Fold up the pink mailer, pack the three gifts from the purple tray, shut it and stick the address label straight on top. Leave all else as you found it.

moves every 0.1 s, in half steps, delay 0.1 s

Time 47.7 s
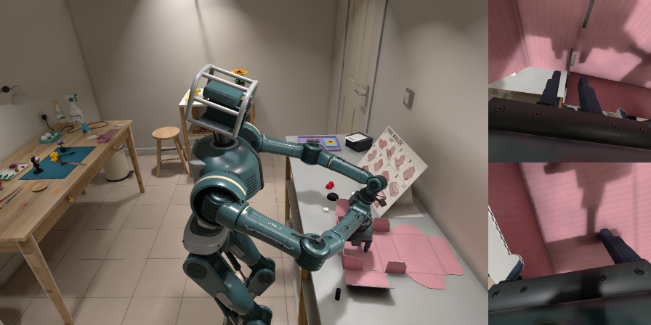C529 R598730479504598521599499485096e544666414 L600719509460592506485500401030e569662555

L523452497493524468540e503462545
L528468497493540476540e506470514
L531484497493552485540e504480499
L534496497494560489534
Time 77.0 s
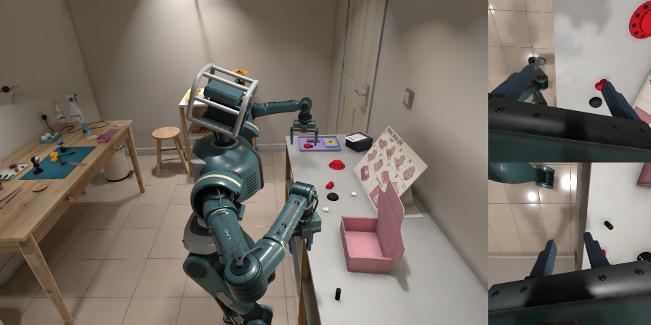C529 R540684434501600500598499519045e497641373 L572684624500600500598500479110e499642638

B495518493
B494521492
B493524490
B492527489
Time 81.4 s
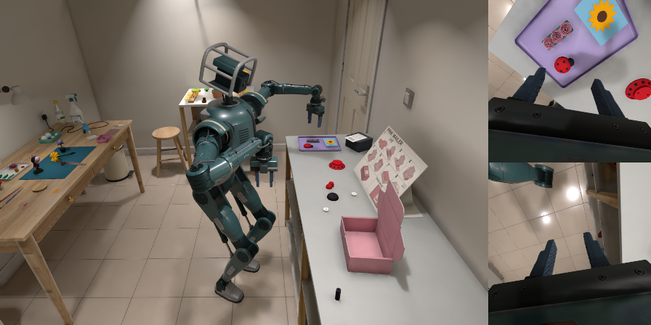C529 R516684527501600500600499491045e458641481 L603695712500600500549500413070e532641736

L509544548500566500500
L507544547500564500500
L509540542500560497500
L506524525500538497500
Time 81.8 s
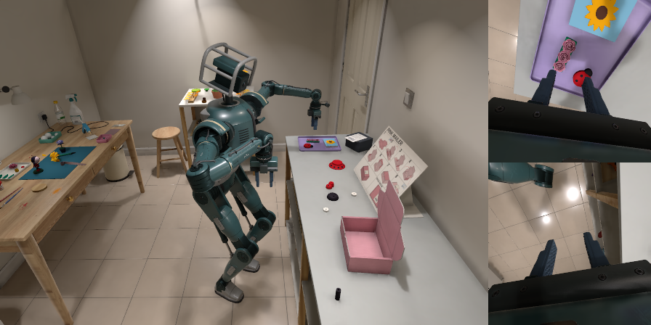C529 R516684527501600500600499490045e458641481 L605705722499600500503500400043e532641735

L502508510500514500500
hold
hold
hold
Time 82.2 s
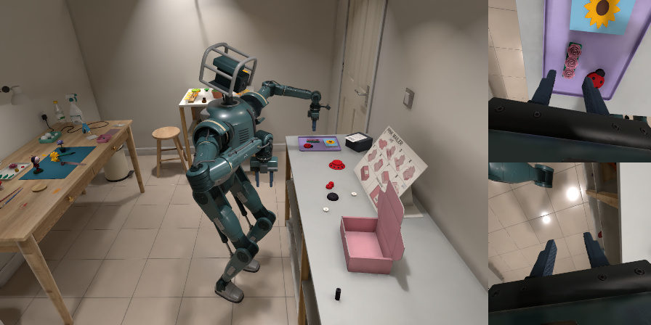C529 R516684527500600500600499490045e458641481 L606708726500600500486500401043e532641735

hold
L500498497
hold
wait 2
L501534499500500500503
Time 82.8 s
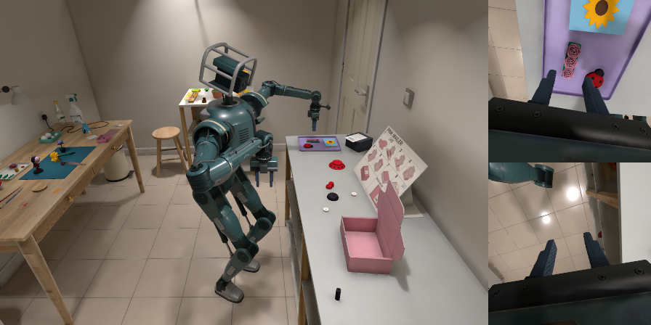C529 R516684527500600500600499490045e458641481 L606708726500600500486500401043e532641735

L501568496
L500582497
L499578499
L499564499
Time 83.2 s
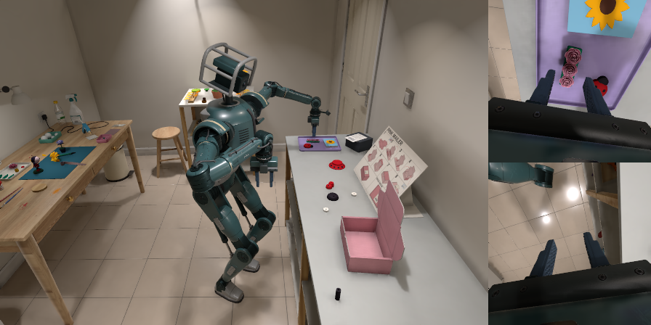C529 R516684527500600500600499491045e458641481 L606719725500600500486500401046e535641734

L500546500
L500524500
hold
hold
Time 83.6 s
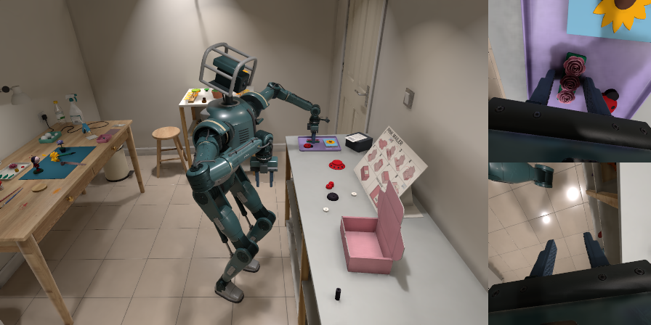C529 R516684527500600500600499491045e458641481 L606730725500600500486500401046e539643733

L500498500500500500497
hold
L500500500500500500497
hold
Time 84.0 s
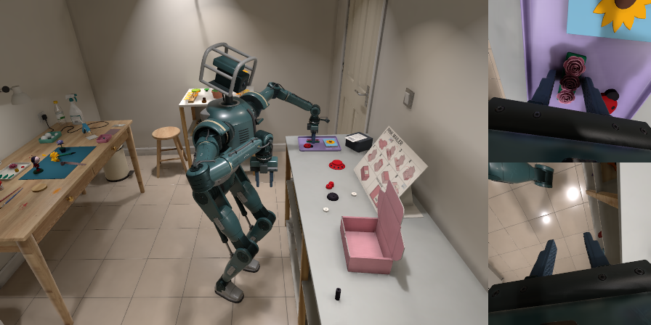C529 R516684527500600500600499490045e458641481 L606730725500600500486500401043e538643733

L500500500500500500497
hold
L500500500500500500497
hold
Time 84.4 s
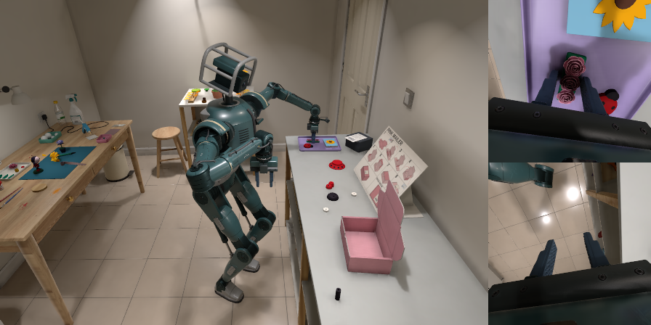C529 R516684527500600500600499490045e458641481 L606730725500600500486500401037e538643733

L500500500500500500497
hold
L500500500500500500497
hold
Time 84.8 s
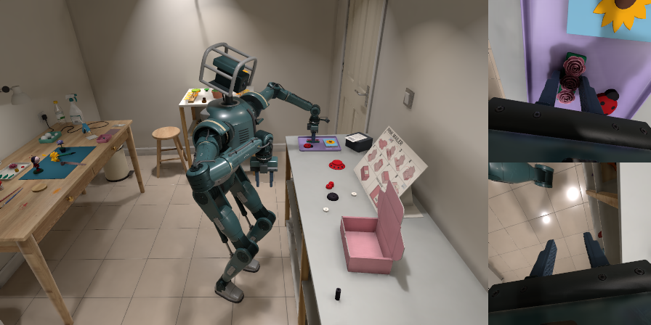C529 R516684527500600500600499490045e458641481 L606730725500600500486500401031e538643733

L500500500500500500497
hold
L501494499500500500497
L501458499500502500500
L497418497500506500500e470492513
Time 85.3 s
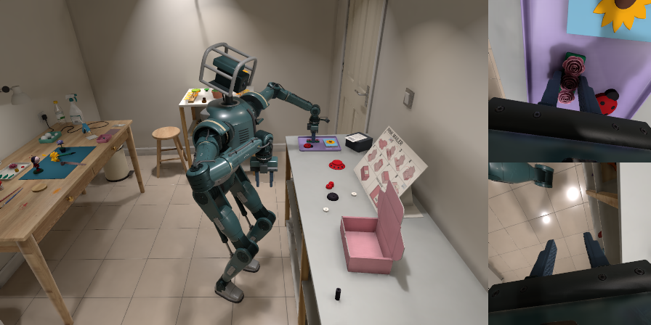C529 R516684527500600500600499490045e458641481 L606729725500600500486500401027e538643733

L484406485500512500500e459494516
L469416469500516500500
L453432451500518500500
L441446440500520500500
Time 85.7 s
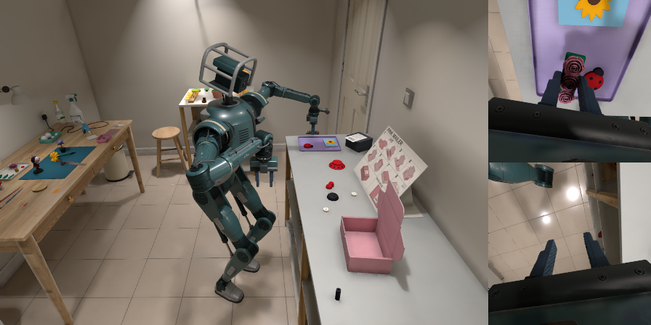C529 R516683527500600500600499490045e458641481 L602711721500600500478500402027e531641736

L436452434499520501500
L436452434499520501500
L436454434499522501500e466500506
L436454434499522501500e475504503
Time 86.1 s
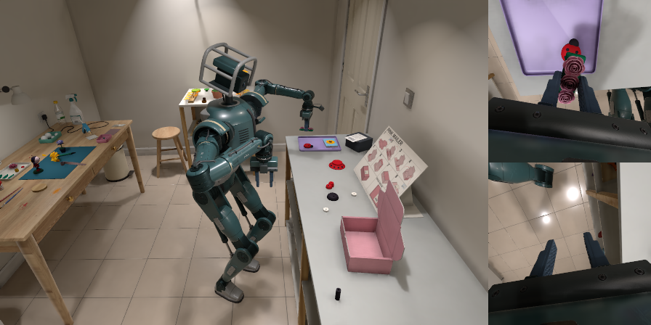C529 R516684527500600500600500490045e458641481 L589700708501600500464500407027e521638738

L437452433499520501500e480504503
L441456437499518501500
L463474461500512500500
L486492486
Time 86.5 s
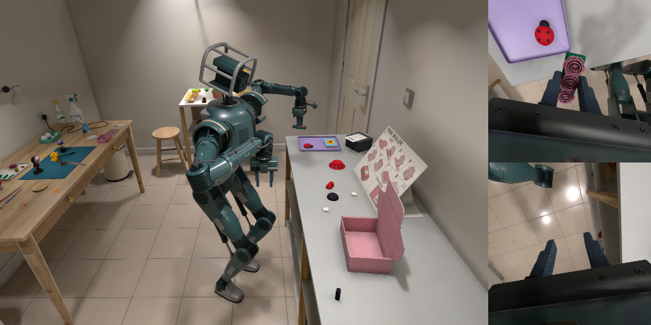C529 R516684527500600500600500491045e458641481 L576690694501600500451500413027e516639739

hold
hold
L500500500500500503500
hold
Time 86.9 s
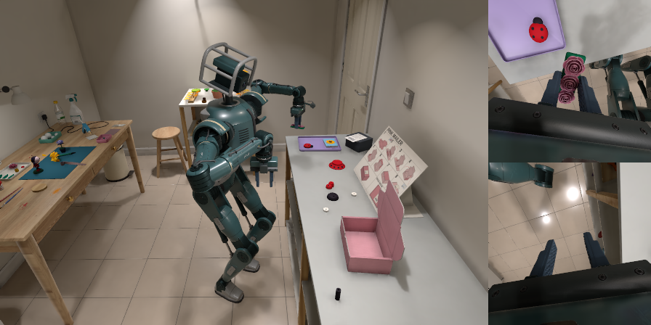C529 R516684527500600500600500491045e458641481 L574689692501600500449501414027e516639739

B501499498
B502497492
B504495484
B506492475
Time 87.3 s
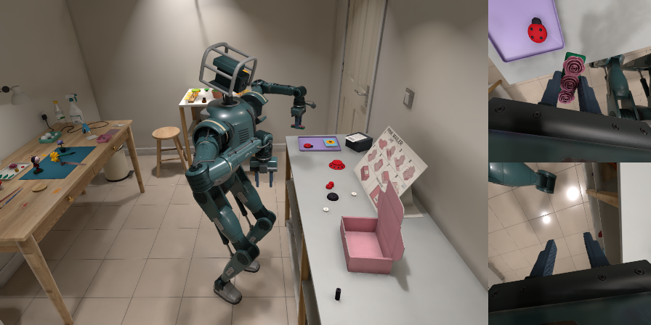C529 R516683526500600500599499490045e457641480 L575689691499600500448500415027e518639738

L501500499 B509489466
B511486457
B513483450
B514481444
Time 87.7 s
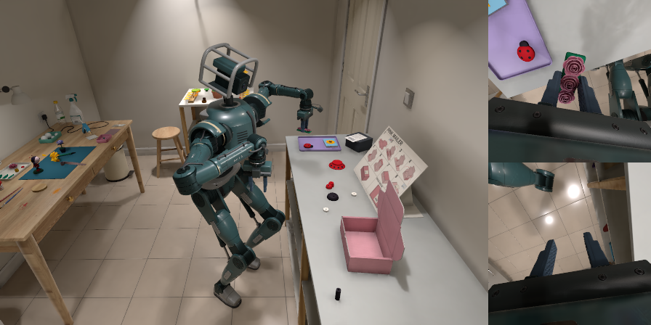C529 R508683517500600499598499480045e445641477 L583689675500600500440500420027e531639727

B515479438
B516477432
B518475427
B519474423
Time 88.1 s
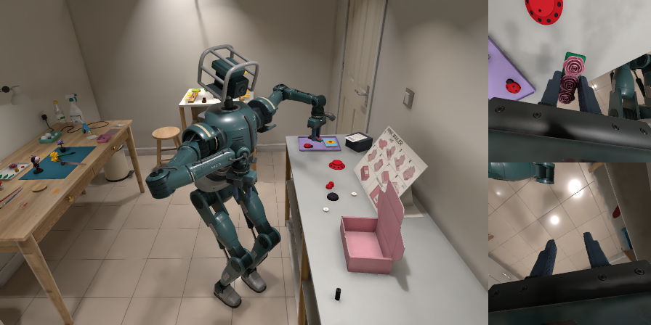C529 R491683501500600499593499462045e422641473 L594689642500600500426500433027e552639704

B519473421
L499500501499500499500 B519473419
B519472418
B519472417
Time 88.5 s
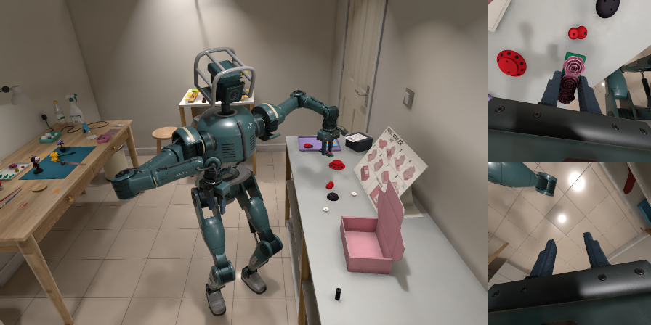C529 R465684486500600499581499441045e391641475 L599689599500600500412500452027e572639668

B519472418
B519473421
L500500500 B519474424
B518476427
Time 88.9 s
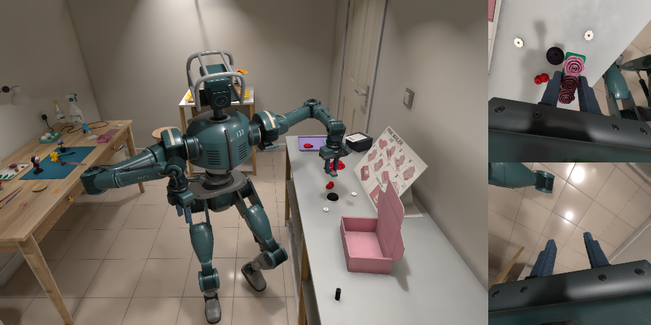C529 R435684477500600499564499423045e361641484 L592689554500600500403500475027e583639628

B516477432
B515479438
B514481444
B512484450
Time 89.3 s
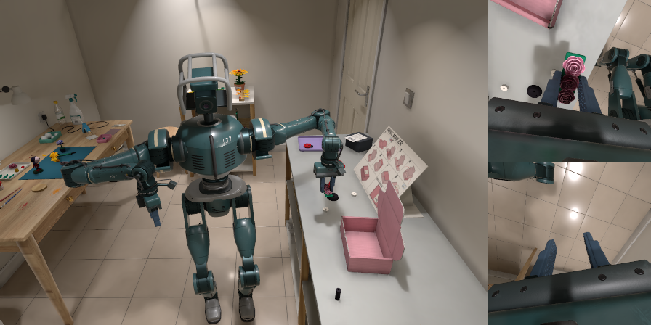C529 R409684475500600499547499412045e338641498 L579689518500600500400500495027e585639592

B510486458
B509489466
B507492474
B504495483
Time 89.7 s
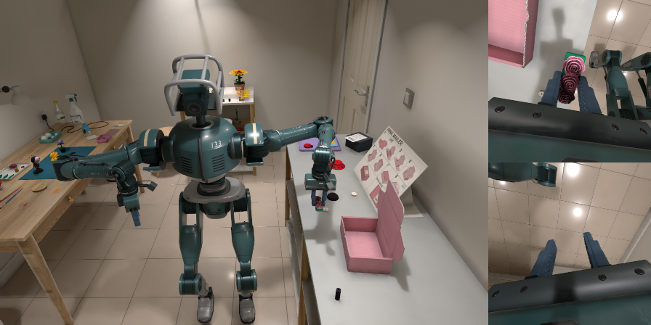C529 R393684477500600499535499406045e325641509 L566689497500600500400500508027e583639570

B502497492
hold
hold
hold
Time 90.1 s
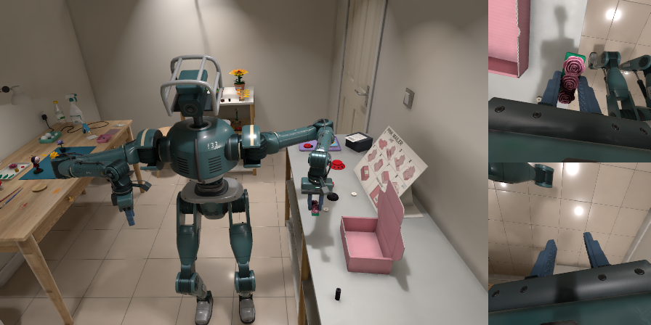C529 R389684478500600499532499405045e322641512 L563689492500600500401500512027e582639564

hold
hold
L535512476
L572524450
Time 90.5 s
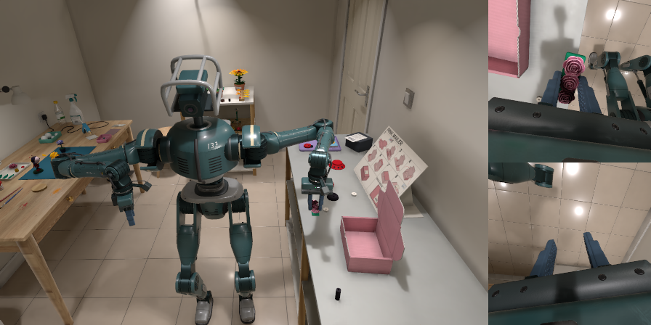C529 R389684478500600499532499405045e322641511 L564689492500600500401500512027e582639565

L587530440500502500500
L587530440
L586528441
L586530441500502500500
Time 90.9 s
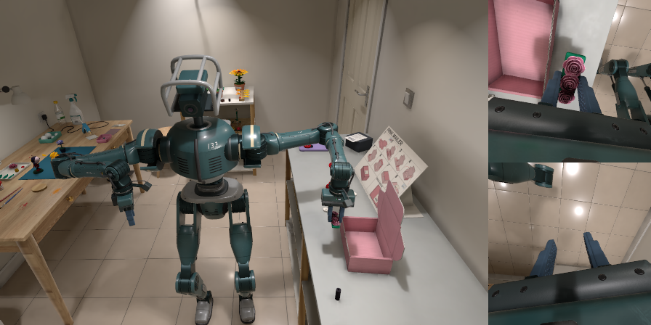C529 R389684478500600499532499405045e322641511 L582695479500600500401500512027e584639555

L584536443
L577546447
L552568464
L524592481
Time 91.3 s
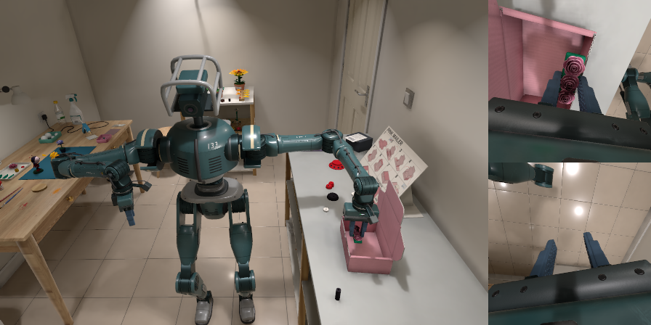C529 R389684478500600499532499405045e322641511 L599704468499600500401499513027e586642542

L507606493
L501604499
L501578501
L500546500
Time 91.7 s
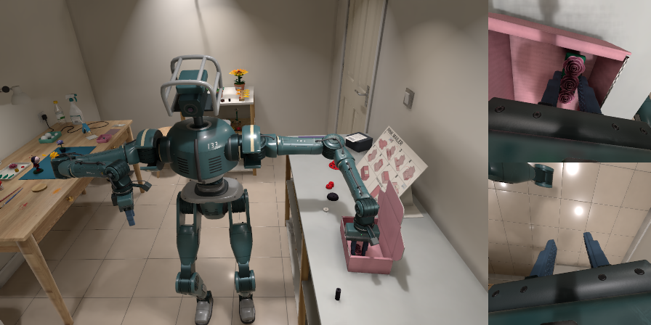C529 R389684478500600499532499405045e322641511 L601726467500600501401500514027e585645535

L500520500
L500506500500500500510
L500500500
hold
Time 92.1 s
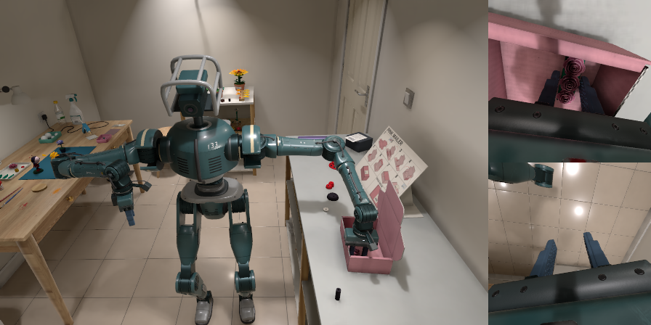C529 R389684478500600499532499405045e322641511 L601730467500600500401500514037e585646533

hold
L500492500
L500456500
L500414500
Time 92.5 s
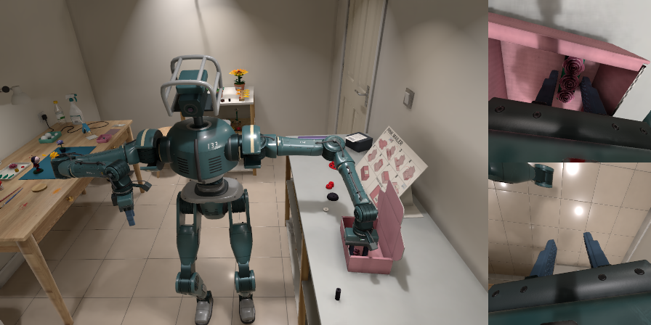C529 R389684478500600499532500405045e322641511 L601729467500600501401500513037e585646534

L499394501
L494398503500496500500
L482420513500476500500
L466442523500452500500e502494535
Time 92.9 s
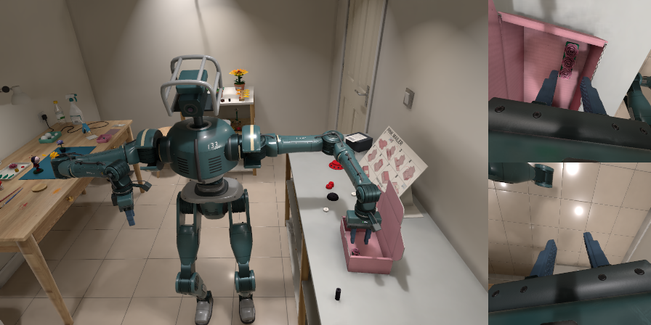C529 R389684478500600499532500405045e322641511 L600707467500600500401500510037e586642539

L456462530501438499500e500498537
L452474534503432500500
L449478534501430501500
L448476536501430501500
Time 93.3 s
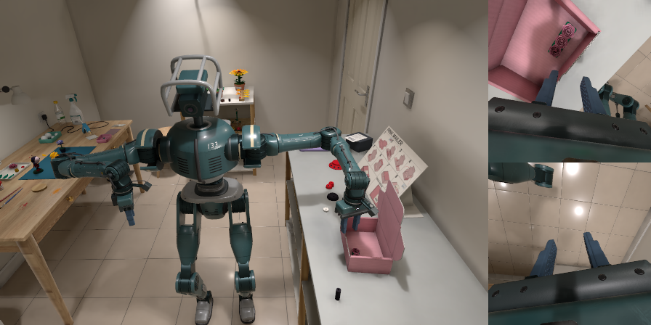C529 R389683478500600499532500405045e322641511 L590699474500600500407500464037e585641547

L448476536501430501500
L449478534500428500540
L449476534500428500540e493498533
L451476536501430501540e493500530
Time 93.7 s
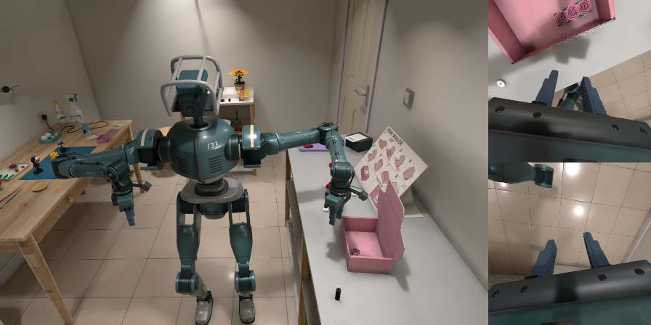C529 R389684478500600499532500405045e322641511 L579694481501600500437500422041e584639555

L449476534501430501540e493498527
L454478533500434500535e493500524
L472488520500458500500
L490496507
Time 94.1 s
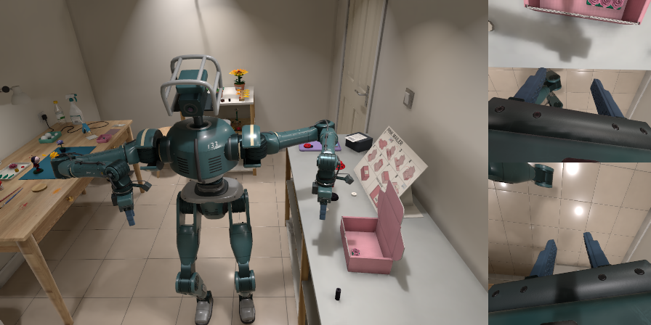C529 R389683478500600499532499405045e322641511 L569689488501600499480499402077e583639562

L499500501501498501500
L500500500
hold
B496502504
B488505512
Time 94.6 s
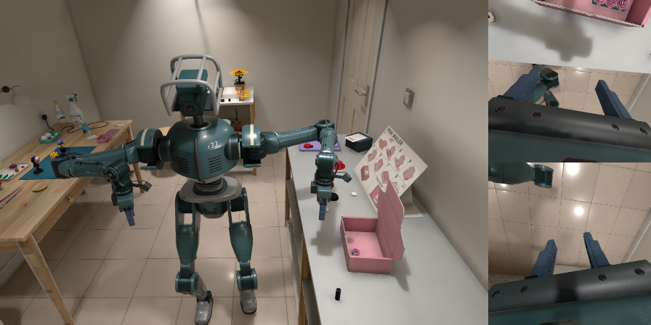C529 R389684478500600499532500405045e322641511 L568689489500600500483500401090e582639562

B479508521
B470511529
B463514536
B456516543
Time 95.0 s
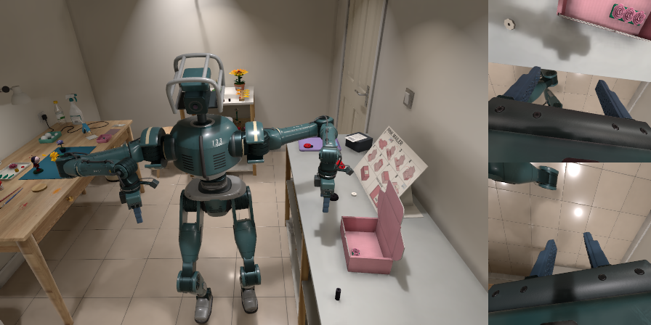C529 R396684482500600500537500407045e328641512 L575689503500600500489500401090e585639578

B450518549
B444520554
B440521558
B437522562
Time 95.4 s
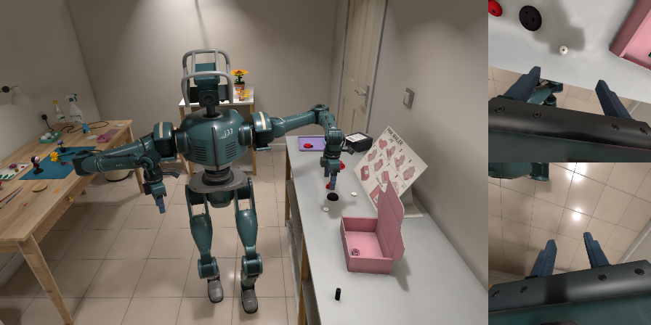C529 R415684496500600500550500414045e343641516 L589689543500600500503500400090e588639618

B435522564
B434523564
B434523564
B436522563
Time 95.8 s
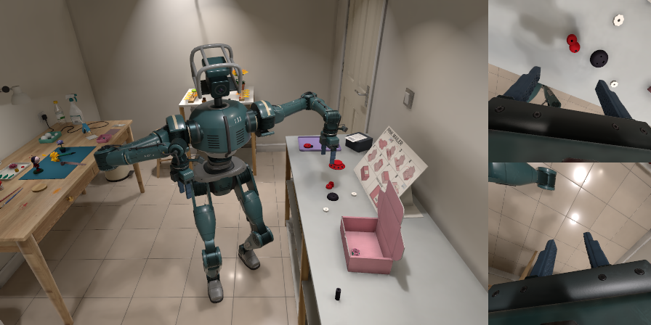C529 R436684519500600500566500425045e361641525 L598689598500600500522500402090e582639671

B438521561
B442520557
B447519552
B453517546
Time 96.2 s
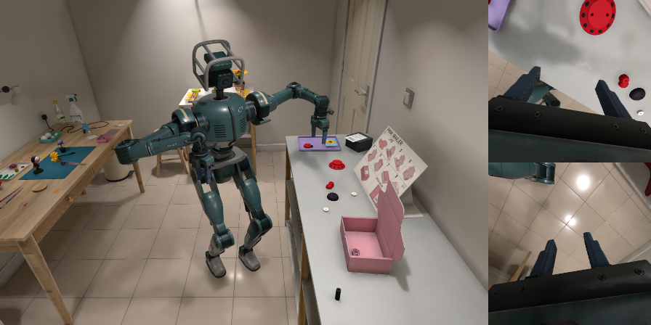C529 R451683544500600499578500438045e377641536 L596689651500600500540500408090e568639720

L500500497 B459515540
B466512533
B474510526
B483507517
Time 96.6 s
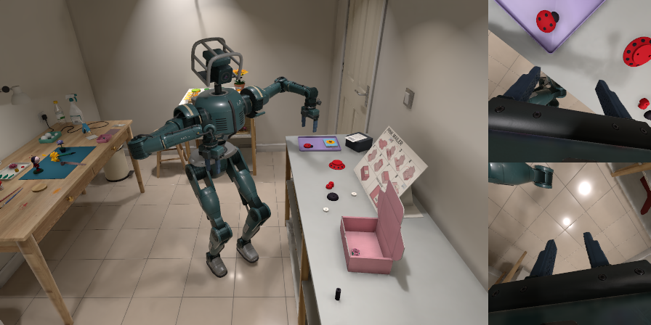C529 R459683562500600499586499448045e387641545 L589689687500600500551500414090e553639752

B492504509
hold
hold
hold
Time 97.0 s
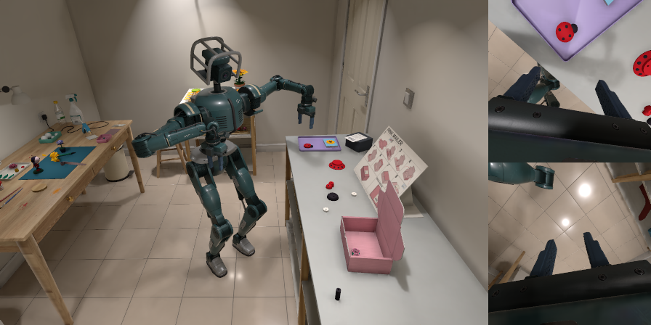C529 R461683567500600499587499451045e389641548 L587689696500600500554500416090e548639760

hold
L506502503500496500500
L534514514500478500500
L565528528500458500500
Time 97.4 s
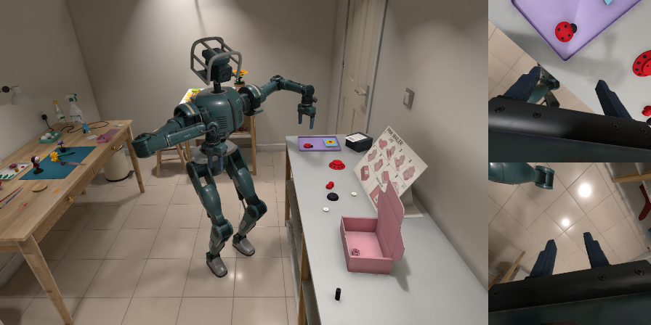C529 R461684567500600499587499451045e389641548 L588689696500600500554500416090e548639759

L582536536500448500500
L585536536500446500500
L584534535501446499500
L584534535501446499500
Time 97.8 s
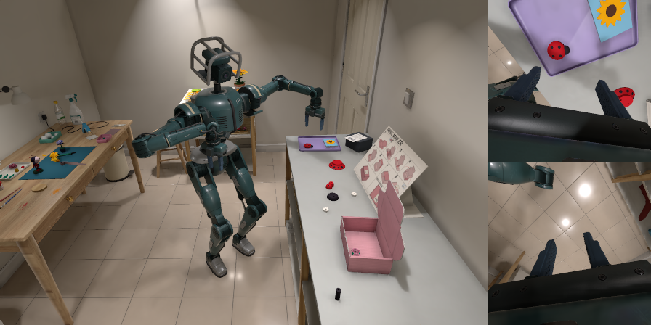C529 R461684567500600499587499451045e389641548 L603696703499600500580500440090e552639757

L584534535501446499500
L584534535501446499500
L584534535501446499500
L579532533501450499500
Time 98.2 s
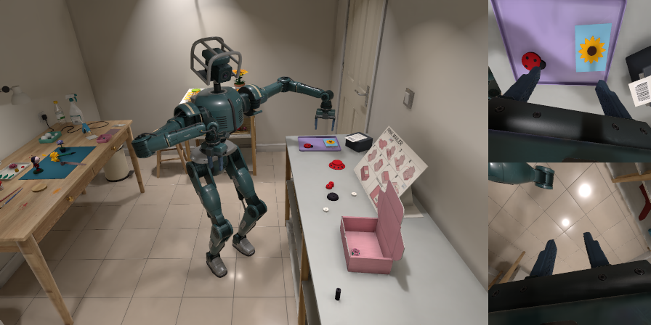C529 R461684567500600499587499451045e389641548 L621703710500600500597501476090e559640751

L551520519500470497500
L517506506499490499500
hold
L500500500
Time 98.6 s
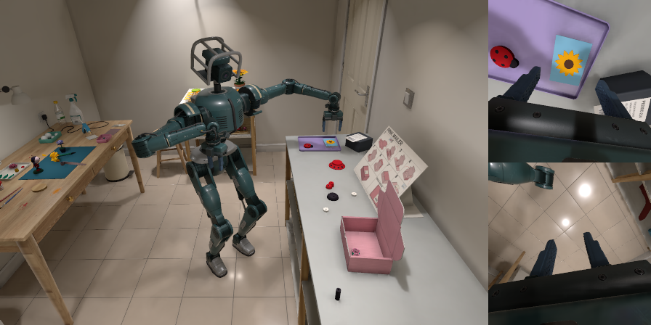C529 R461684567500600499587499451045e389641548 L632708715500600500600500500090e565642746

hold
L500506500501500499497
L496532507500500500497
L493564518
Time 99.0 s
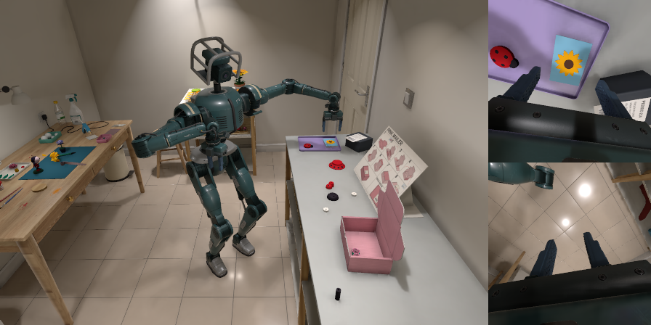C529 R461684567500600499587499451045e389641548 L632708715500600500600500500087e565642746

L493580518
L496580510
L499564504
L499546501500500500497
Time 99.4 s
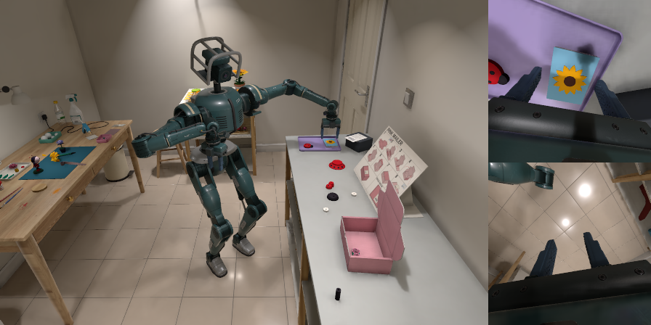C529 R461684567500600499587499451045e389641548 L631723718500600500600500500087e566643745

L499524501
L500508500500500500497
hold
L500498500500500500497
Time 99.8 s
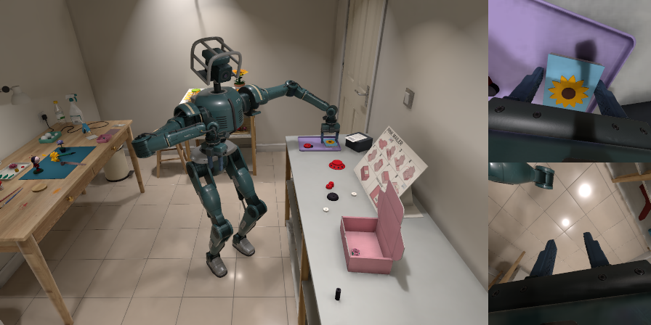C529 R461684567500600499587499451045e389641548 L631730718500600500600500500081e567644743

hold
L500498500500500500497
hold
L500500500500500500497
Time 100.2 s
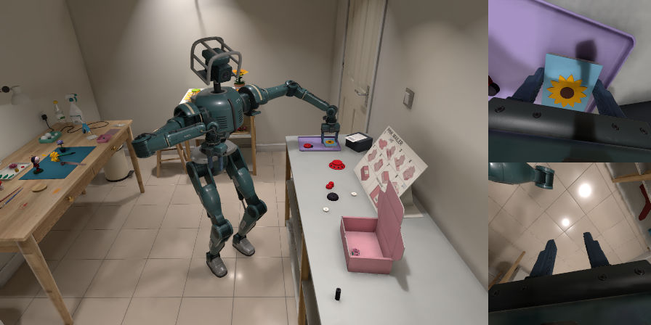C529 R461684567500600499587499451045e389641548 L631730718500600500600500500076e567644743

hold
L500492500
L500456500500508500500
L497416497500518500500
L477404489501528499500e468488536
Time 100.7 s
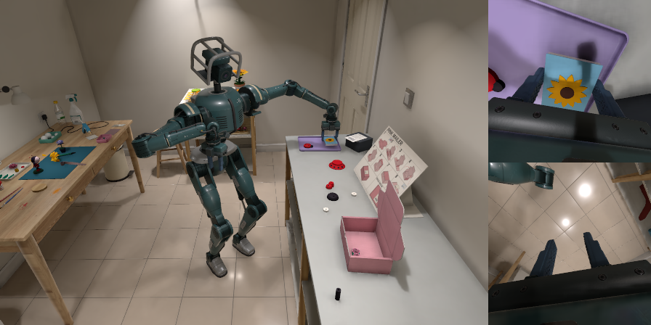C529 R461684567500600499587500451045e389641548 L631723718500600500600500495075e566643744

L456414476500540500500e462490539
L433432465500548500500e461490537
L420446458500552500500
L415454455499554501500
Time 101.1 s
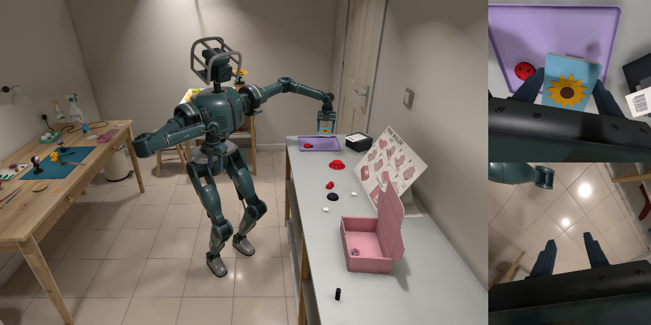C529 R461683567500600499587500451045e389641548 L620706712501600500594500466075e559640752

L415454455499556501500
L415454455499556501500
L415454455499554501500
L413454454499554501500e482506513
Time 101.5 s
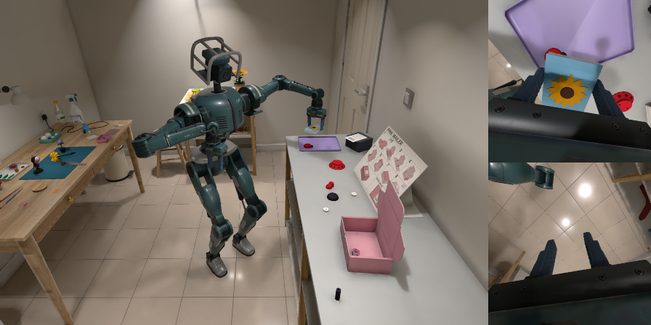C529 R461684567500600499587500451045e389641548 L602696703501600500572499431075e551638757

L420456458500552503500
L449472475500534503500
hold
L497500497
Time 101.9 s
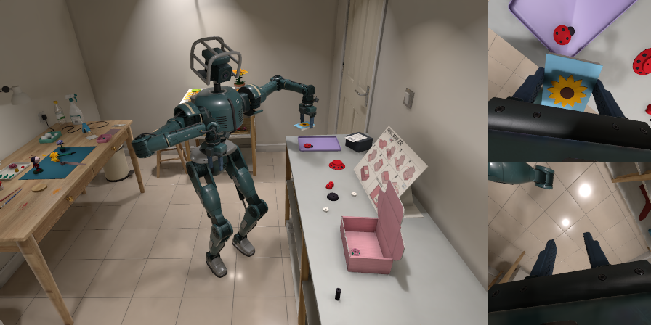C529 R461684567500600499587499451045e389641548 L588689696501600500549500413075e549639759

hold
B501500499
B505497494
B513493485
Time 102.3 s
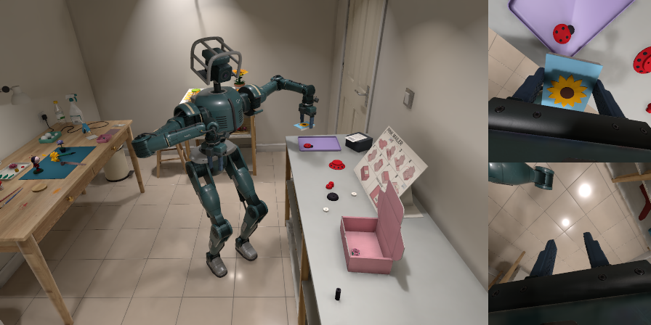C529 R461683567500600499587499451045e389641548 L589689695500600500549500413075e549639759

B523489474
B532485464
B540480455
B546476447
